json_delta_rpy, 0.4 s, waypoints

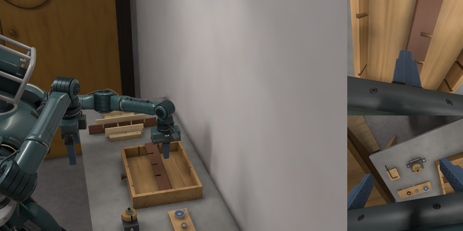R 290 -236 363, 0 0 -100, 0 100 0, 110. L 595 82 110, 1 2 -100, -99 -13 -1, 0. Base. Camera 477 -1400 1096, 9 87 -48, 99 -11 -1

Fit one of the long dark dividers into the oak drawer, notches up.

{"right": {"position": {"x": -0.2, "y": 0.9, "z": -0.5}}, "left": {"position": {"x": -4.2, "y": -1.6, "z": 0.0}, "rotation": {"roll": 1.9, "pitch": 0.2, "yaw": 0.2}, "grip": 0.35}, "base": {"forward": -0.5, "left": -0.2, "turn_left": 0.0}}
